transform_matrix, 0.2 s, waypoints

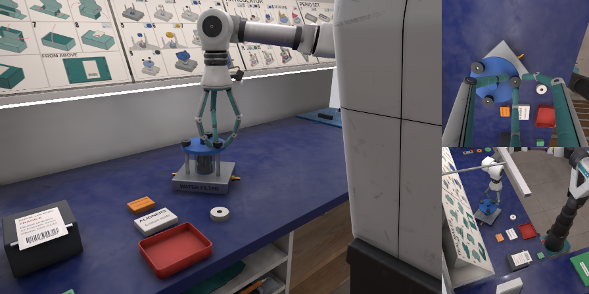R 564 -181 141, 0 0 -100, -90 44 0, 35, tips 0 -24 200, 20 12 200, -21 12 200. Base. Camera -56 272 408, 75 -56 -35, -60 -80 -2
matrix: -0.444 -0.896 0.003 0.564 -0.896 0.444 0.003 -0.181 -0.004 -0.001 -1.000 0.141; gripper: 0.035; thumb: 0.000 -0.024 0.200; index: 0.020 0.012 0.200; middle: -0.021 0.012 0.200
base: 0.000 0.000 0.000

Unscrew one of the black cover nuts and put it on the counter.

matrix: -0.894 -0.449 0.003 0.565 -0.449 0.894 0.001 -0.181 -0.003 0.000 -1.000 0.141; gripper: 0.034; index: 0.020 0.012 0.199
